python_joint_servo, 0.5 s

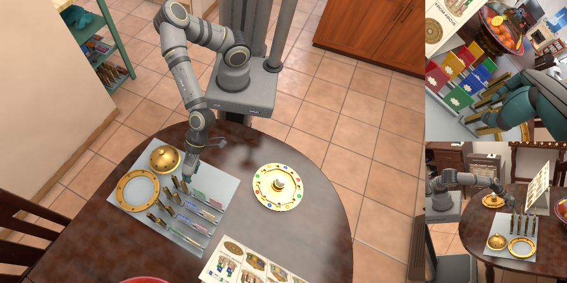R joints 69 52 75 120 -104 45 81, 516 -55 177, 2 -1 -100, 96 -27 2, 13, tips 12 21 104, 13 57 105, 5 37 62. Torso joints 581. Base. Camera 776 93 918, -48 -13 -87, -22 97 -2
arm.servo_j([1.202, 0.901, 1.306, 2.086, -1.823, 0.789, 1.409])
arm.gripper.move(0.013)
arm.move_thumb(0.012, 0.021, 0.104)
arm.move_index(0.013, 0.057, 0.105)
arm.move_middle(0.005, 0.037, 0.062)
torso.move(0.581)
base.move(0.000, 0.000, 0.000)

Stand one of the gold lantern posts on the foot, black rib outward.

arm.servo_j([1.234, 0.925, 1.272, 1.993, -1.731, 0.738, 1.240])
arm.move_index(0.012, 0.057, 0.105)
